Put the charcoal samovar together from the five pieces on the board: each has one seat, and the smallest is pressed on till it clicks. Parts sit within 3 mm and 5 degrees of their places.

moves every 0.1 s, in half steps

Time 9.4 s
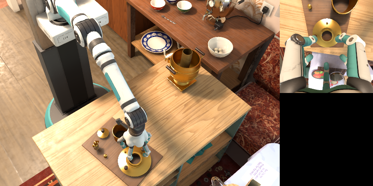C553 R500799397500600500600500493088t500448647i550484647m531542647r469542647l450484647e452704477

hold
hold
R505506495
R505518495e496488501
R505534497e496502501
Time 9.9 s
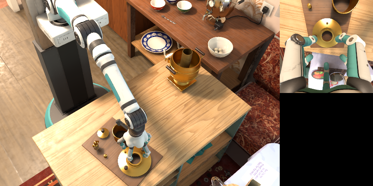C553 R500801397501600500600499493088t500448647i550484647m531542647r469542647l450484647e452705477

R505548497e496514501
R507554495e496520501
R505554495e496522501
R505550497e496516501
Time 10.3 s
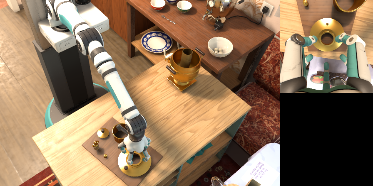C553 R500812397500600500600499493088t500448647i550484647m531542647r469542647l450484647e452716477

R505548497e496514501
R505544497e496514501
R505542497e496512501
R505534497e495508503
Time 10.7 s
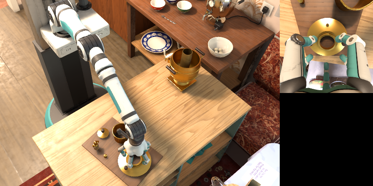C553 R500821397500600500600499493088t500448647i550484647m531542647r469542647l450484647e452725477

R505520497
R505508497
R505504495
hold
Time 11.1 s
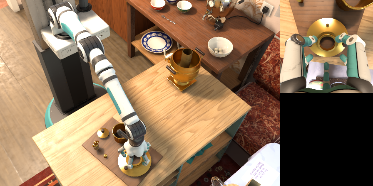C553 R500822397501600500600499493088t500448647i550484647m531542647r469542647l450484647e452727477

hold
R504508499
R501522504
R499536508502500502500
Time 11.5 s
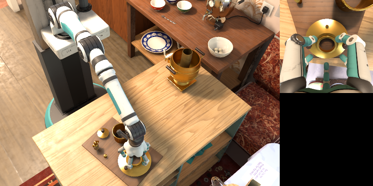C553 R500825398500600500600500493088t500448647i550484647m531542647r469542647l450484647e452727477

R499540506
R502538500t500502500i498501500m499498500r501498500l502501500
R504536499t500505500i495502500m497495500r503495500l505502500
R505530497t500508500i491503500m495493500r505493500l509503500
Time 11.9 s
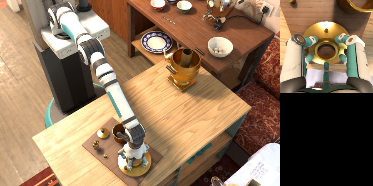C553 R499832399500600500600500493082t500451647i547485647m529540647r471540647l453485647e452731477

R505520497t500510500i489504500m493491500r507491500l511504500
Rt500511500i489504500m493491500r507491500l511504500
Rt500512500i500500499m493490499r507490499l500500499
Rt500507498i489504496m493491496r506491496l511504496
Rt500514494i477507491m486481491r513481491l523507491
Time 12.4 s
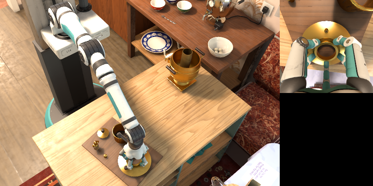C553 R499833399500600500600500493069t500459647i541487647m525535647r475535647l459487647e452732477

Rt500522490i468510486m481474485r519474485l532510486
Rt500521491
hold
R505506497
R505490497
R505470497
R505448497
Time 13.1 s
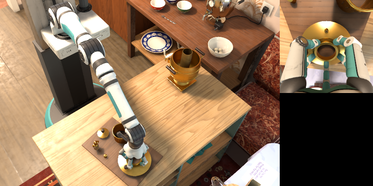C553 R500830399500600500600500493068t500459646i541487647m525535647r475535647l459486647e452729477

R503440496
R503452496
R505470497
R505486497
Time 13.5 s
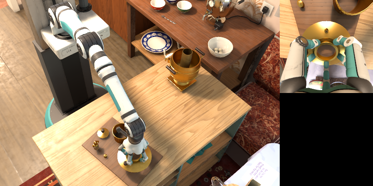C553 R499819399500600500600500493068t500459646i541487647m525535647r475535647l459486647e451722478

hold
hold
hold
R520484525
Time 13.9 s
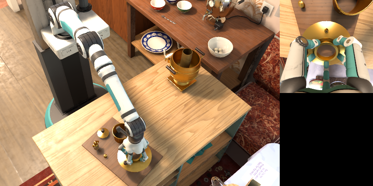C553 R499819400500600500600500493068t500459646i541487647m525535647r474535647l459486647e451722478

R534464554500502500500
R544450572
R545450576502504500500
R547446578502504500500
